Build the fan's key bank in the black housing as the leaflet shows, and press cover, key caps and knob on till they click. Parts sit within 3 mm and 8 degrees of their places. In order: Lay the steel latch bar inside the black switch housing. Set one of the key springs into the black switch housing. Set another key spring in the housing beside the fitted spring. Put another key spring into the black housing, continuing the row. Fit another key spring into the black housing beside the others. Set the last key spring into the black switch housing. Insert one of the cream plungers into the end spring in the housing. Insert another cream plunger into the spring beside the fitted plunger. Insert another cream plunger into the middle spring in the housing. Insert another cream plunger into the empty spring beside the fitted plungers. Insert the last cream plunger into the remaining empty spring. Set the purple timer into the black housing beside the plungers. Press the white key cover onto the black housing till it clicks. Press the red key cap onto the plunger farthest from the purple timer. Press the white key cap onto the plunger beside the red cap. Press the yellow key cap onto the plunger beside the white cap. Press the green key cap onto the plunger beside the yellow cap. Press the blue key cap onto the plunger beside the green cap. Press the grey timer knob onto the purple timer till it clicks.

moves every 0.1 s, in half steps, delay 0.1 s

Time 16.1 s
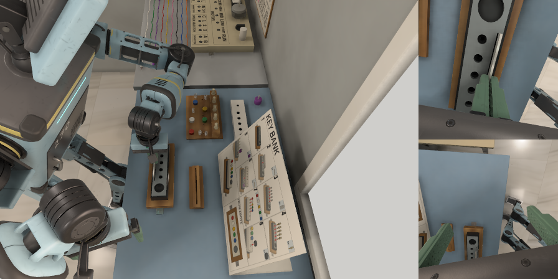C556 R454655288500600500405500468110e396626244 L458713372500600495400500496002e478667449

L502506502500500500500
L500506504504500500500
L498506504506500500500
hold
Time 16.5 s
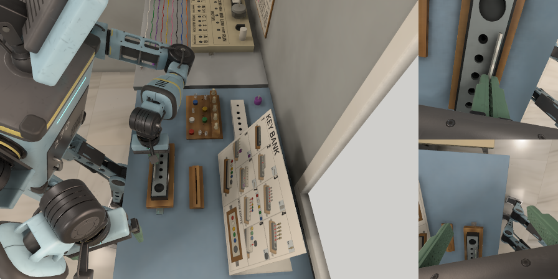C556 R454655288500600500405500468110e396626244 L458714372500600497400500496002e478667449

hold
L500500500
hold
L500500500502500500500
L500504498504500500500
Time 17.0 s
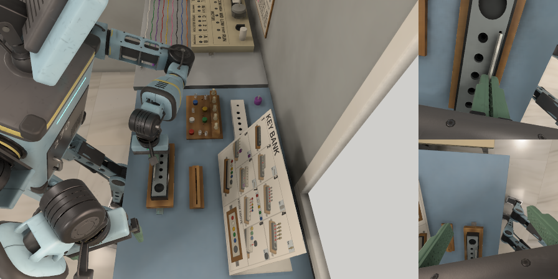C556 R454655288500600500405500468110e396626244 L458714372501600498400500496002e478667448

L500508496506500500500
L500508498
L500504500502500500511
hold
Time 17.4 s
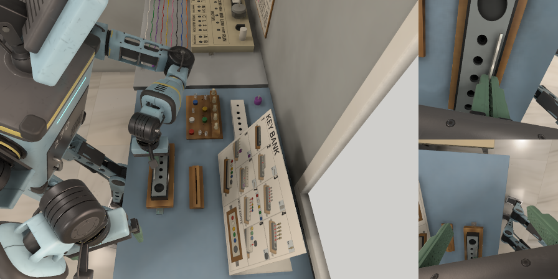C556 R454655288500600500405500468110e396626244 L458716372501600501400501496010e478667447

hold
hold
L500496500
L502476502500496500500
L506454506498490500506e508472504
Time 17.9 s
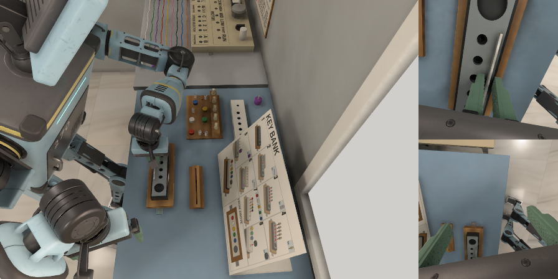C556 R454655288500600500405500468110e396626244 L458715372501600501400501496013e478667446

L519440519498480500500e515442523
L536438538500470500500e515438543
L553450555500466500500
L564470566500464500500
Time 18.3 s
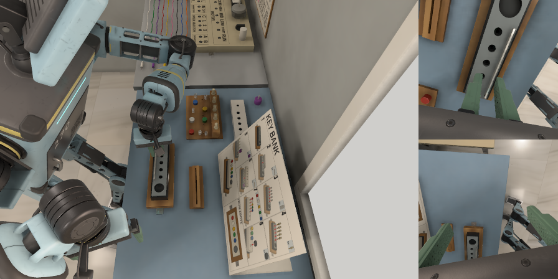C556 R454655288500600500405500468110e396627244 L464702378501600501402501478019e481656455

L570490570500462500500
L570506572500464500500
L568520572498464500500
L566528570498464500500
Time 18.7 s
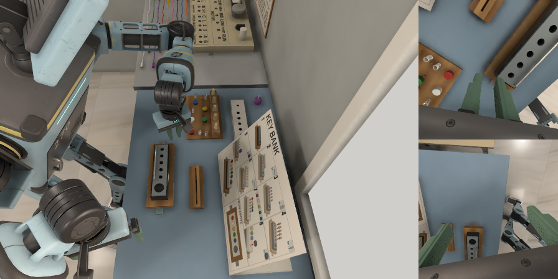C556 R454655288500600500405500468110e396627244 L479701394501600500412501452019e477656473

L564534568500464500500
L560534563502466500500e479502547
L547528551502472500500
L534520536500480498500
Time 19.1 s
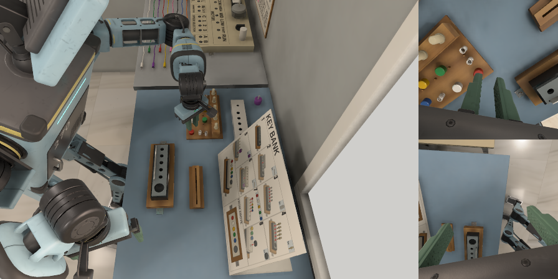C556 R454655288501600500405500468110e396626244 L493708408500600500428500431019e472657484

L519510519500490498500
hold
L500500500500500500500
hold
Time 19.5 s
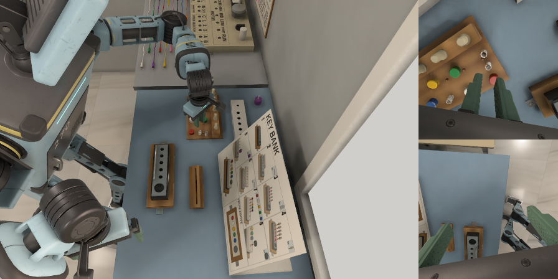C556 R454655288500600500405500468110e396626244 L497710412500600500433500426019e471658485

L500502500
L502514498
L504526496
L504530496
L504528498
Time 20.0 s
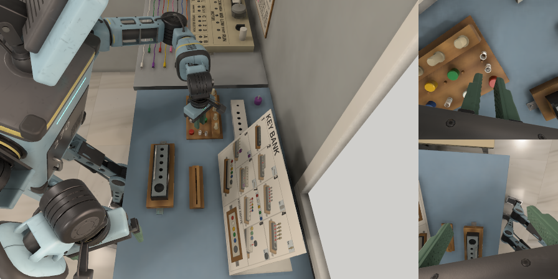C556 R454655288500600500405500468110e396626244 L497714411500600500433500426019e471660485

L502516500
hold
L500500500
hold
L500504500
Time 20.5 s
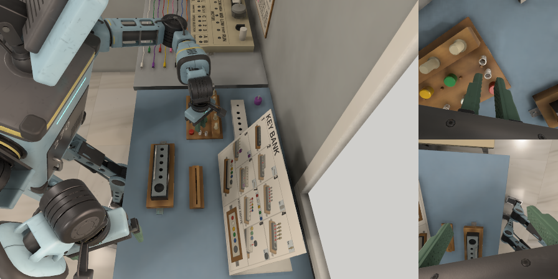C556 R454655288500600500405500468110e396626244 L497717411500600500433500426019e471661484

L498516500
L498526500
L500528500
L500524500
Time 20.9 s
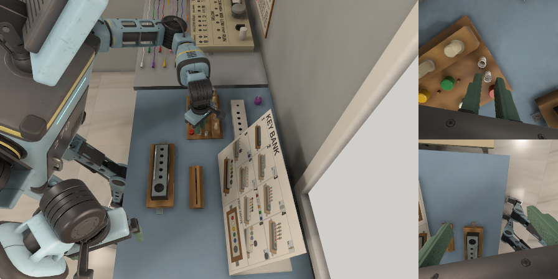C556 R454655288500600500405500468110e396626244 L497721411500600500433500426019e471663484

L500520500
L500512500
L500506500
hold
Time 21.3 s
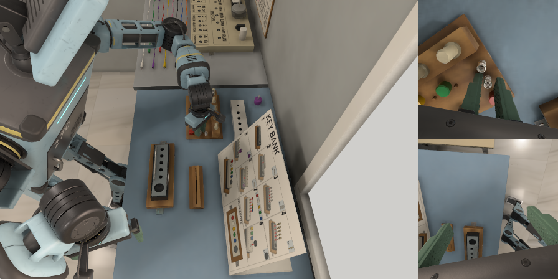C556 R454655288500600500405500468110e396626244 L497724411500600500433500426019e470664484

hold
L500500500500500500481
hold
hold
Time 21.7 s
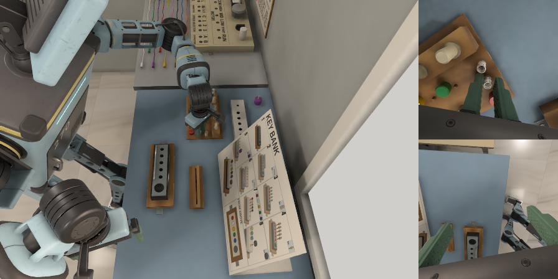C556 R454655288500600500405500468110e396626244 L497725411500600500433500426011e470664484

hold
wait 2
L500478500
L500456500500498500500
L494446494500494500500e508472500
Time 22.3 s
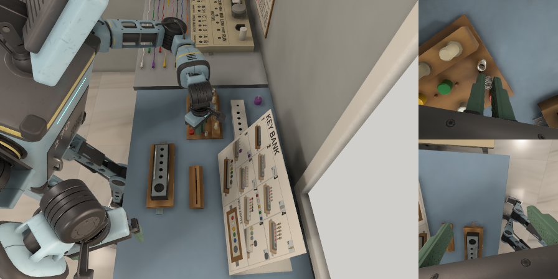C556 R454655288500600500405500468110e396626244 L497720411501600500433500426011e471663484

L481446487500488500500
L460446472500482500500
L441448455500474502500
L431454446500470502500
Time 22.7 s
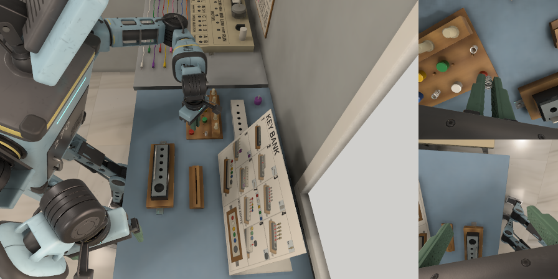C556 R454655288500600500405500468110e396626244 L489708405500600500444500417011e473658481

L425464444500470500500
L420476443500470500500
L420492443500470502500
L427512448500472502500
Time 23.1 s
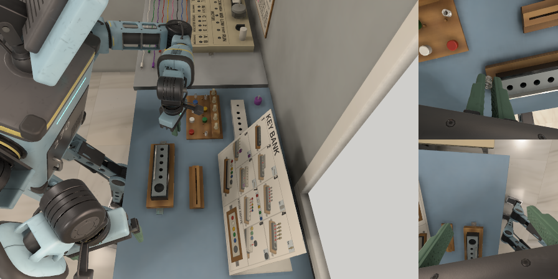C556 R454655288500600500405500468110e396626244 L472702392500600499465500406011e477660469

L439530458500476500500e507522451
L462540474498484500500e500522472
L485540491500490500500
L498524498
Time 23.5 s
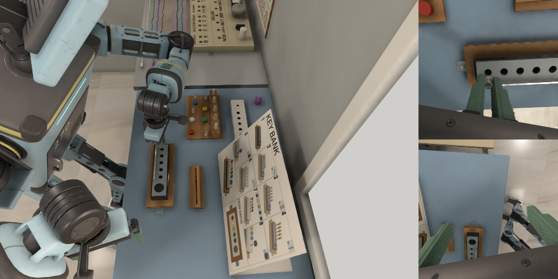C556 R454655288500600500405500468110e396627244 L463710386500600500477500403011e478665463

L500508500
hold
hold
L498508500
L498514500
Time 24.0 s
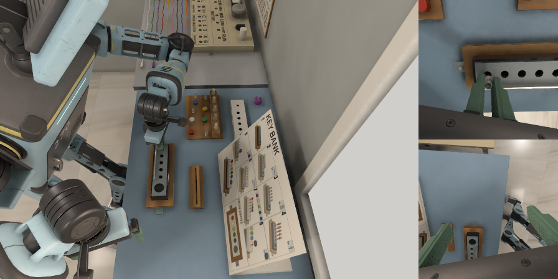C556 R454655288500600500405500468110e396627244 L463711386500600499478500403011e477666463

L500514500
L504512502
L504512502
L502510500
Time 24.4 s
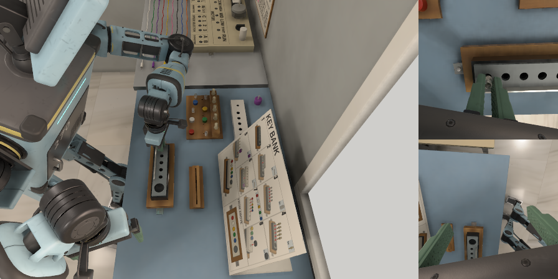C556 R454655288500600500405500468110e396627244 L463714386500600500478500403011e477667463

hold
hold
hold
L498504500
L498506500498500500510
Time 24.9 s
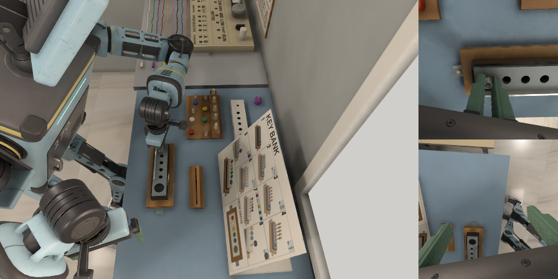C556 R454655288500600500405500468110e396627244 L463715386500600500478500403011e477668463

L500504500500500500506
L502502500500500500500
hold
L500496500
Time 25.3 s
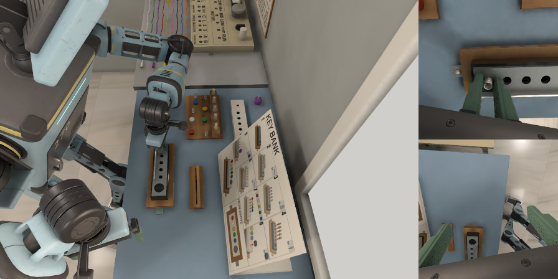C556 R454655288500600500405500468110e396627244 L463716386500600499478499403017e476668463

L500476500
L504458502500498500500
L523454513500494500503
L546462525500488500500
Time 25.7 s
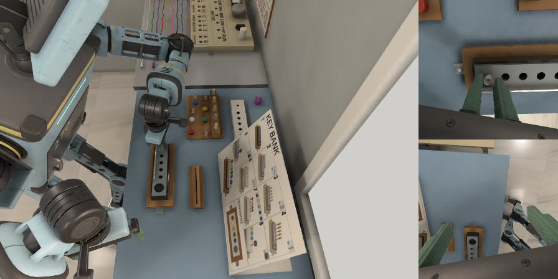C556 R454655288500600500405500468110e396627244 L464710387500600499479499402017e477664464

L571480540500484502500
L587500551500484500500
L591518555500484500500
L589530555500484500500e485494545
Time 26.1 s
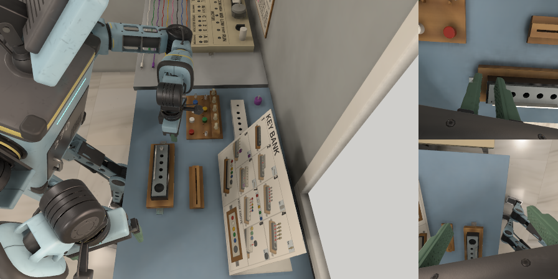C556 R454655288500600500405500468110e396627244 L480707396500600499490499400020e475662475

L587536553500484500500
L583536549502486498500
L567530540502490498500
L548520527500492500500
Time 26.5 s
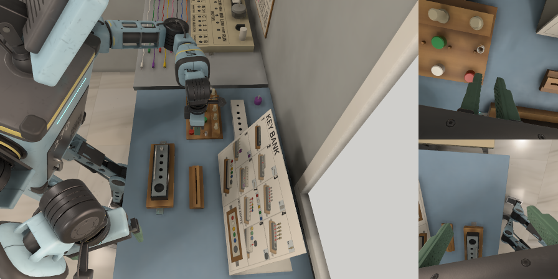C556 R454655288500600500405500468110e396627244 L499715407500600500501500400020e472662481

L527510514
hold
hold
hold
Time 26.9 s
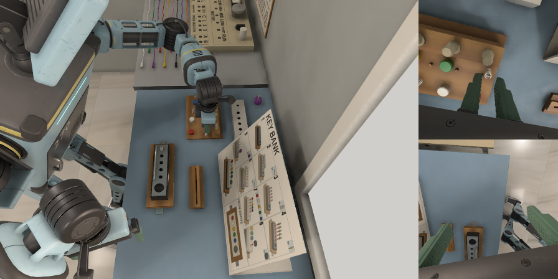C556 R454655288500600500405500468110e396627244 L504717410500600500504500400020e472662481

hold
hold
L500500498
L498500496
hold
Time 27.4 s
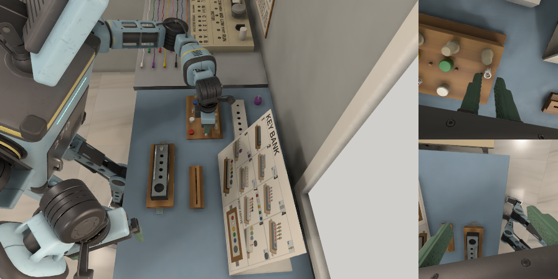C556 R454655288500600500405500468110e396627244 L504717410500600500504500400020e472662481

L500500500
hold
L500502500
L500514502
L500528502
L500530502
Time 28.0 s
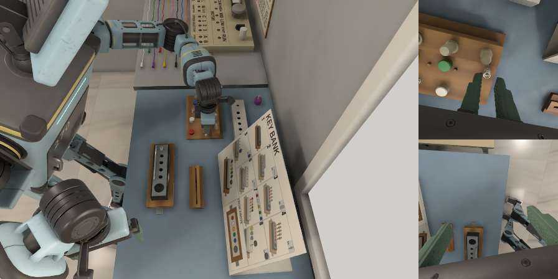C556 R454655288500600500405500468110e396627244 L504719410500600500504500400020e472664481

L500526502
L502518500
L500512500
L500506500
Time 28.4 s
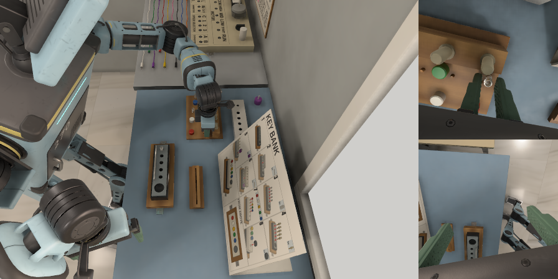C556 R454655288500600500405500468110e396627244 L504724410500600500504500400020e471666481

L500504500
hold
hold
L500500500500500500480
